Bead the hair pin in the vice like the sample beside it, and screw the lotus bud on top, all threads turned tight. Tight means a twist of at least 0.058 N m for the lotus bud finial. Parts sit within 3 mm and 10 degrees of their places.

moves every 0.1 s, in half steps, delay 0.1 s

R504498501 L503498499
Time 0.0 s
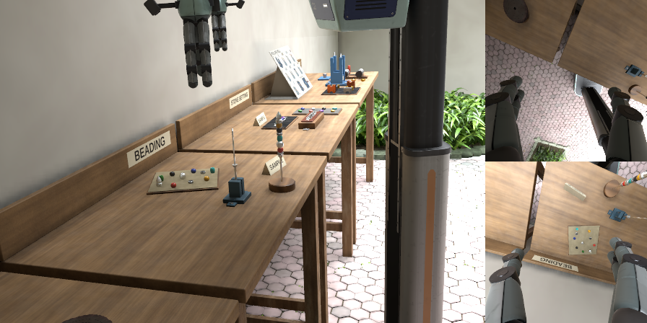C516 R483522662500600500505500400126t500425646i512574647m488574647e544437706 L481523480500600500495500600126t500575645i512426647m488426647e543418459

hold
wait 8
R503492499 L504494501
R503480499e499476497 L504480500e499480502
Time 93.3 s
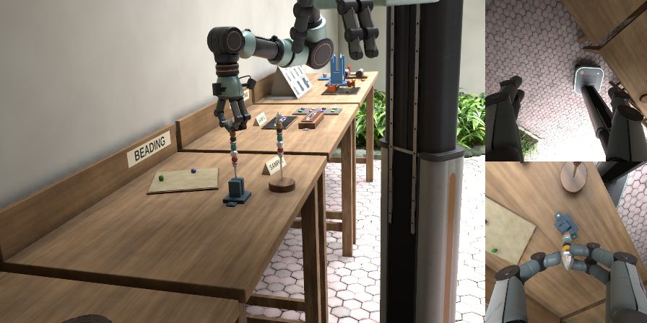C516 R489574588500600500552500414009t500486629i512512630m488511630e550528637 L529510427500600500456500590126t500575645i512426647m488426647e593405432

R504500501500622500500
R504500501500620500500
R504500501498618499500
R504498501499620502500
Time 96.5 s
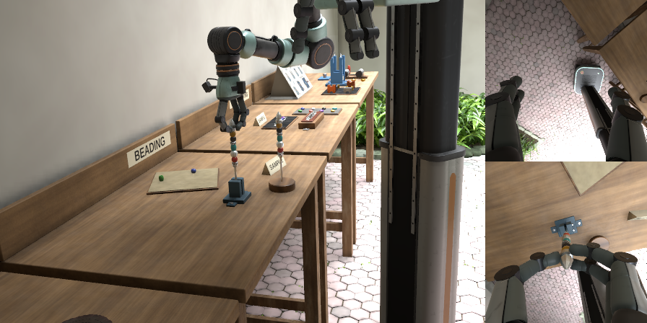C516 R490574587500600500550500586011t500484630i512513630m488511630e551528637 L529510427500600500456500590126t500575645i512426647m488426647e593405432

R501500503499410502500i500504500
R501500503499388502500
R502498501500382500500m500503500
R504500501500382500500t500501499
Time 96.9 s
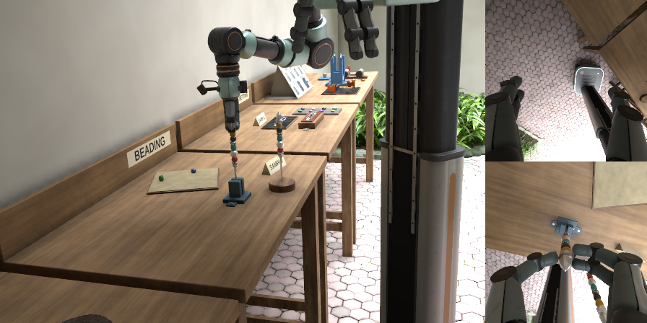C516 R490574588500600500480500598018t500481630i512517630m488515630e551528637 L529510427500600500456500590126t500575645i512426647m488426647e593405432

R502500501500382500500
R501498503500382500500
R501498503500382500500
R501500503500380500500
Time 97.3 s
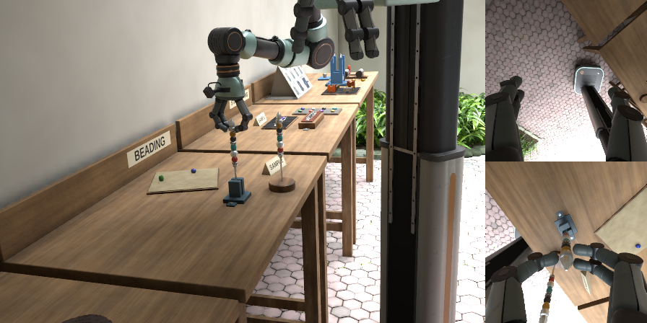C516 R490574588500600500413500550018t500482629i512517630m488517630e551528637 L529510427500600500456500590126t500575645i512426647m488426647e593405432

R502500501500382500500
R502498501500380500500
R501498503500380500500
R501500503500382500500
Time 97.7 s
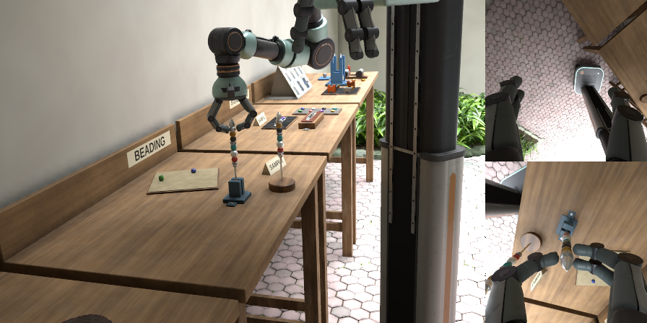C516 R490574588500600500402500478018t500482629i512517630m488517630e551528637 L529510427500600500456500590126t500575645i512426647m488426647e593405432

R501500503498382499500
R501500503498384499500
R501500503500384500500
R501500503500382500500
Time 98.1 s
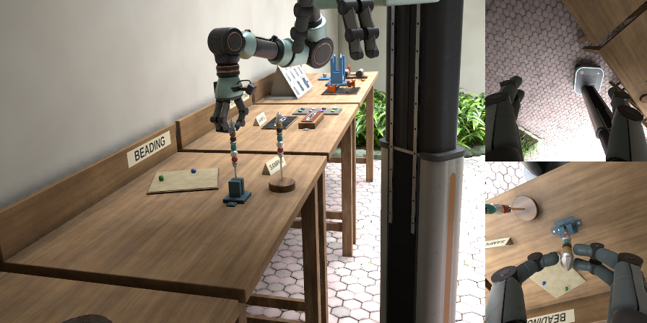C516 R490575588500600500451500413018t500482629i512517630m488517630e550528638 L529510427500600500456500590126t500575645i512426647m488426647e593405432

R502498501500382500500
R502498501500382500500
R500500500500382500500
R499500502500382500500
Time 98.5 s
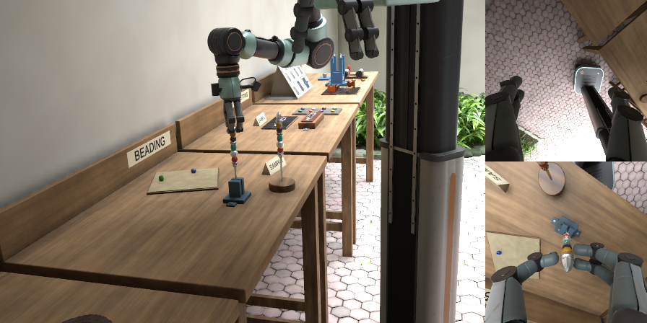C516 R490575588500600500533500405018t500482629i512517630m488517630e551528638 L529510427500600500456500590126t500575645i512426647m488426647e593405432

R501500503500382500500
R502498501499380502500
R502498501500380500500
R502500501500384500500
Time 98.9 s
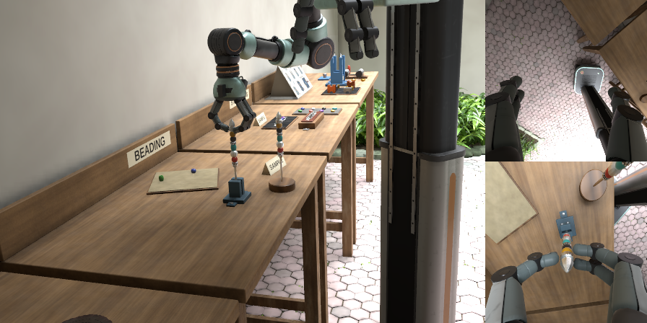C516 R490575588500600500596500471018t500482629i512517630m488517630e551528637 L529510427500600500456500590126t500575645i512426647m488426647e593405432

R502500501500380500500
R502500501500382500500
R501498503500416500500
R501498503500462500500
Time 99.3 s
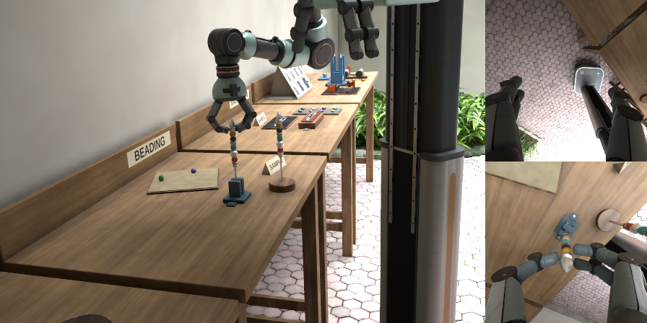C516 R490575588500600500591500541018t500482629i512517630m488517630e551528637 L529510427500600500456500590126t500575645i512426647m488426647e593405432

hold
R502500501
Rt500502500i500499500m500499500
Rt500505500i500495500m500496500
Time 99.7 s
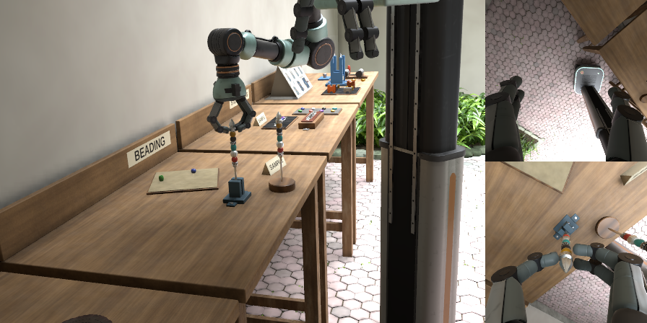C516 R490575588500600500587500549018t500482629i512517630m488517630e551528637 L529510427500600500456500590126t500575645i512426647m488426647e593405432

hold
Rt500499500i500495500m500496500
Rt500498500i500495500m500495500
Ri500495500
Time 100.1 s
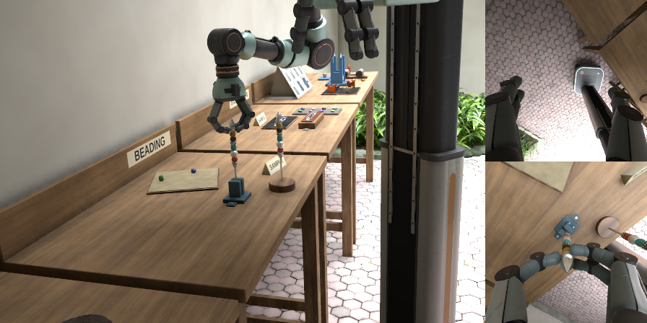C516 R490575588500600500587500549012t500483629i512512630m488513630e551528637 L529510427500600500456500590126t500575645i512426647m488426647e593405432

Ri500495500m500495500
Rt500502500i500500499m500500499
Rt500504498i500499499m500499499
Rt500506497i500498498m500498498
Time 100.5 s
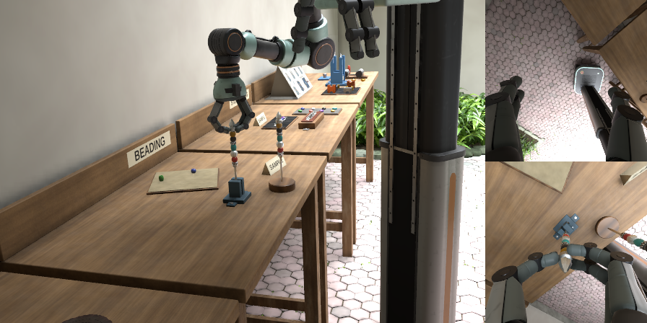C516 R490575588500600500587500549011t500482630i512509631m488511630e551528637 L529510427500600500456500590126t500575645i512426647m488426647e593405432

Rt500506497
R501498503500534500500t500506498i500495498m500496498
R501498503500580500500
R501498503499610502500m500495498
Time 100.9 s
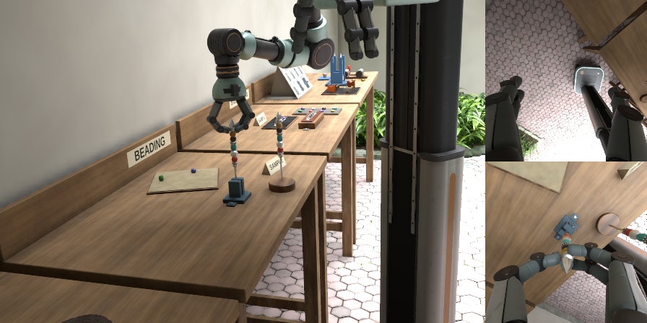C516 R490575588500600500594500534008t500485629i512509630m488511630e551528637 L529510427500600500456500590126t500575645i512426647m488426647e593405432

R502498501499616502500t500504498i500496498
R502498501500618500500
R501498503498620499500t500505497
R501498503498620499500
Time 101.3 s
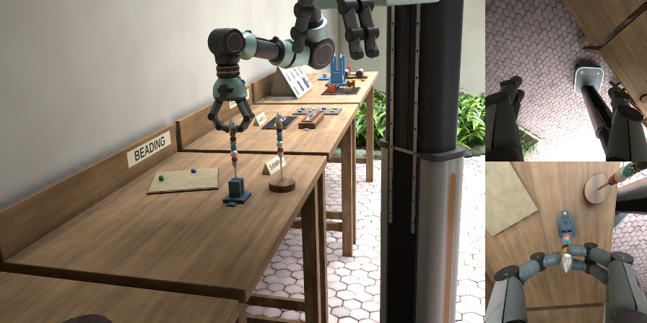C516 R490575588500600500588500453008t500485629i512509631m488510630e551528637 L529510427500600500456500590126t500575645i512426647m488426647e593405432

R501498503500620500500
R502498501500622500500
R502498501500620500500
R501498503500618500500
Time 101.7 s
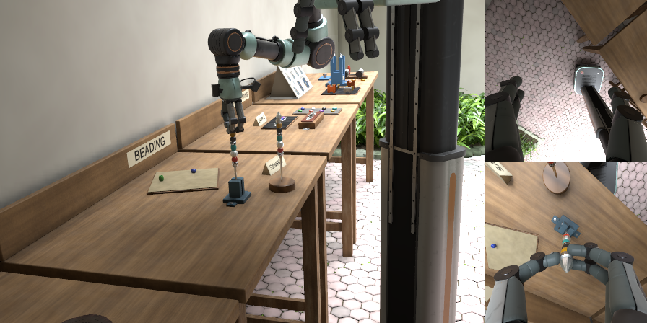C516 R490575588500600500522500403008t500485629i512509631m488510630e551528637 L529510427500600500456500590126t500575645i512426647m488426647e593405432

R501498503500620500500
R502498501500620500500
R502498501500618500500
R501498503500618500500
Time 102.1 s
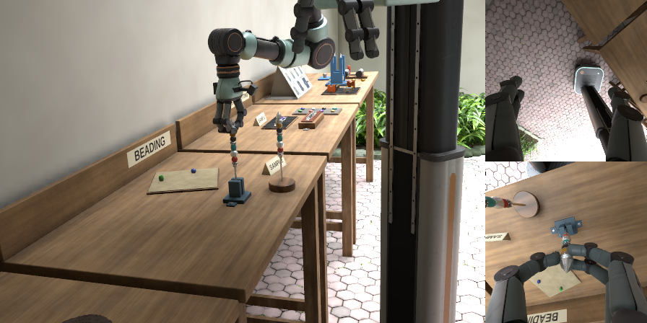C516 R490575588500600500441500419008t500485629i512509631m488510630e551528637 L529510427500600500456500590126t500575645i512426647m488426647e593405432

R501498503500620500500
R502498501500620500500
R502498501500618500500
R501498503499620502500
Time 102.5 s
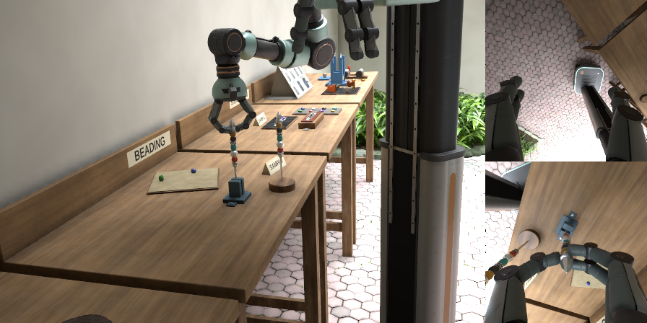C516 R490575588500600500400500502008t500485629i512509631m488510630e551529636 L529510427500600500456500590126t500575645i512426647m488426647e593405432

R501498503499620502500
R502498501500622500500
R502498501498618499500
R502498501498620499500
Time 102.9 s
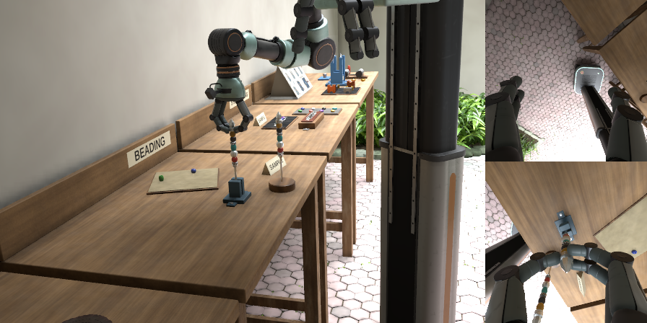C516 R490575587500600500428500570008t500485629i512509631m488510630e552529636 L529510427500600500456500590126t500575645i512426647m488426647e593405432

R501498503500618500500
R502498501500620500500
R502498501500622500500
R501498503500620500500
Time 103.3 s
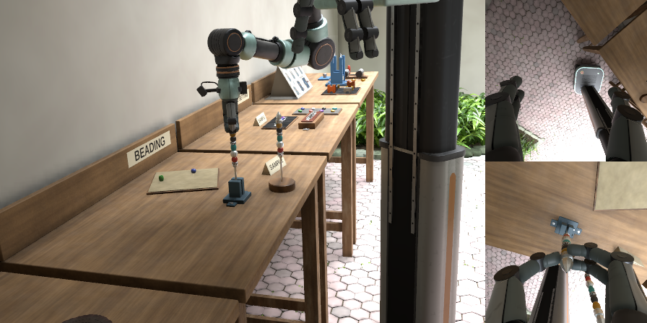C516 R490575587500600500504500600008t500485629i512509631m488510630e551529637 L529510427500600500456500590126t500575645i512426647m488426647e593405432

R501498503500600500500
R502498501500554500500
Rt500504498m500496498
Rt500503499i500497498m500497499
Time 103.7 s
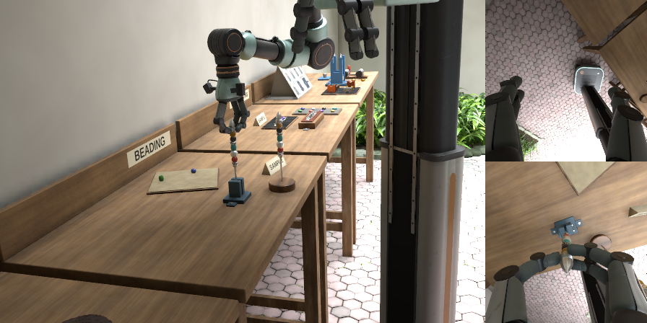C516 R490575588500600500557500582008t500485629i512509631m488510630e551529637 L529510427500600500456500590126t500575645i512426647m488426647e593405432

Ri500496498
Rt500502499i500498499m500498499
Rt500500499i500499500m500499500
R502498501500498500500t500499500i500501500m500501500
Rt500497500i500503500m500503500
R502498501500476500500i500504500m500503500
